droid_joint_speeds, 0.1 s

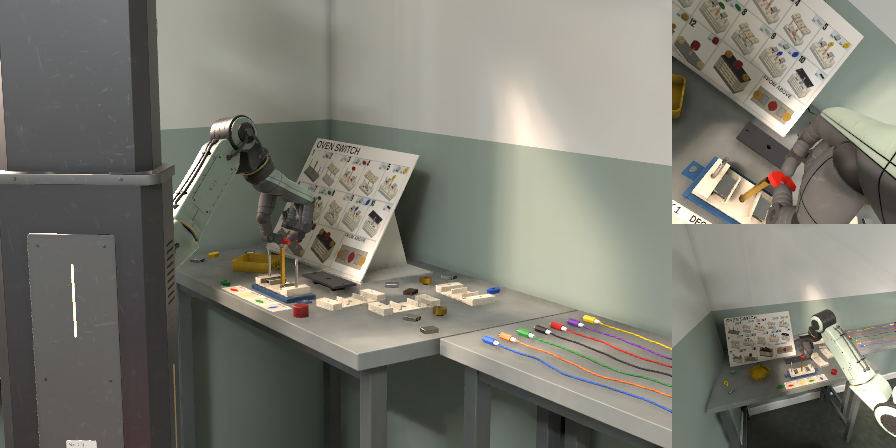R joints 29 -1 134 -14 -99 18, 436 -236 106, 0 0 -100, 59 -81 0, 4, tips 22 39 128, 25 70 131, 8 53 78, -13 51 69. Torso joints 622. Base. Camera -1642 -491 545, 98 7 -19, 7 -100 0

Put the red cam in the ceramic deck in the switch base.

[-0.27, -0.02, -0.12, -0.30, 0.14, 0.24, 1.00, 0.000, 0.000, 0.000, 0.000, 0.000, 0.000, 0.000, 0.000, 0.000, 0.000, 0.000, 0.000, 0.000, 0.000, 0.000, 0.00]
